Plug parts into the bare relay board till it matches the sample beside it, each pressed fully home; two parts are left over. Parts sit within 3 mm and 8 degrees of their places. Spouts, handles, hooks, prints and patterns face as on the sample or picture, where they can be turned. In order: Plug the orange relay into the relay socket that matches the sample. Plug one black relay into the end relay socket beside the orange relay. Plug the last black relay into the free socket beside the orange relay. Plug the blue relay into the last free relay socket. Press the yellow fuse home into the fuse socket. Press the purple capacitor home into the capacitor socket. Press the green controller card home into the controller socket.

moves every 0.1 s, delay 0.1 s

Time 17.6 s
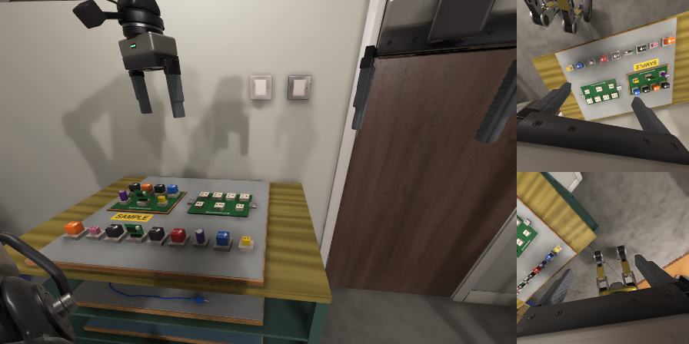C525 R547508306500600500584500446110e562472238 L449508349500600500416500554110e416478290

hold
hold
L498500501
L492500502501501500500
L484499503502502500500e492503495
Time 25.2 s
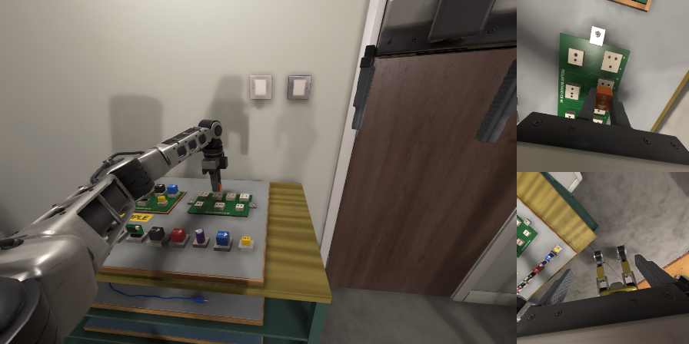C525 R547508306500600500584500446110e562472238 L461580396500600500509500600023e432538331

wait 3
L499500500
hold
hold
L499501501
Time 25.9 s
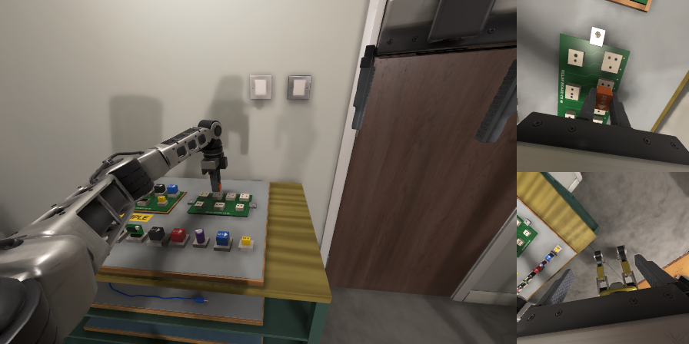C525 R547508306500600500584500446110e562472238 L461580396500600500509500600023e432539331

L499503502
L499504502
L500505501
L500506500
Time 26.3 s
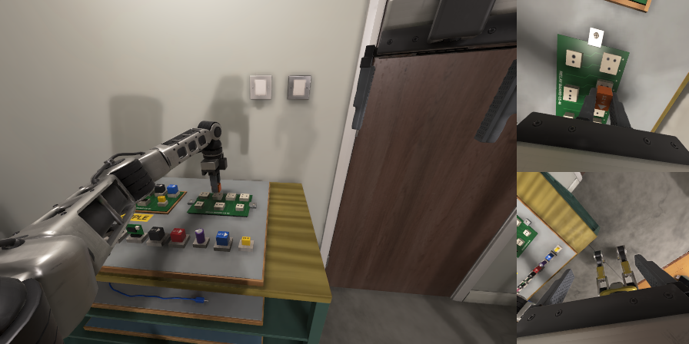C525 R547508306500600500584500446110e562472238 L460581397500600500508500600023e432539331

L500508500
L500512500
L499515500
L499520500
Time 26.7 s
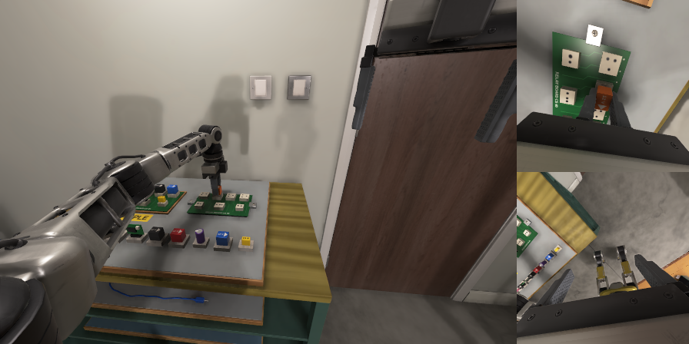C525 R547508306500600500584500446110e562472239 L460584397500600501509499600023e432540331

L499525500
L499523499
hold
hold
L499513499
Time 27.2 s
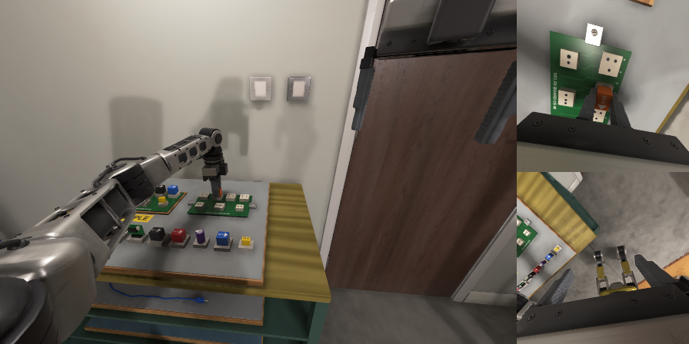C524 R547508306500600500584500446110e562472239 L460586398500600502509498600023e432541332

L499504499
L499501499
L499500499499500500514
hold
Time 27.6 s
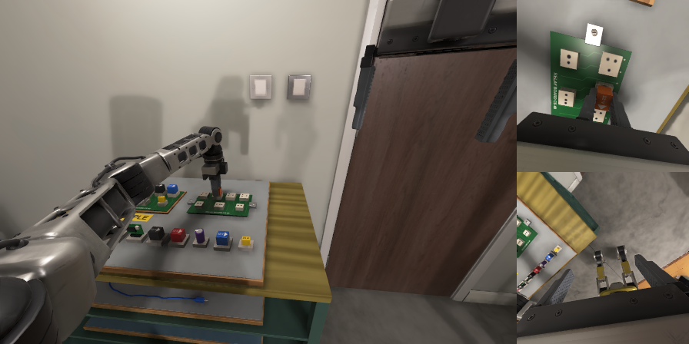C525 R547508306500600500584500446110e562472238 L460585397500600501509499600023e432541331

hold
hold
L500498500
L501490500
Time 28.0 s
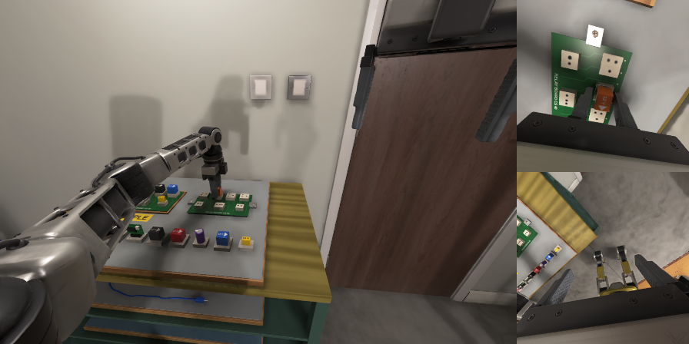C525 R547508306500600500584500446110e562472238 L460585397500600500509500600037e432541331

L499481499
L489474491
L478473483
L468482475e460494483
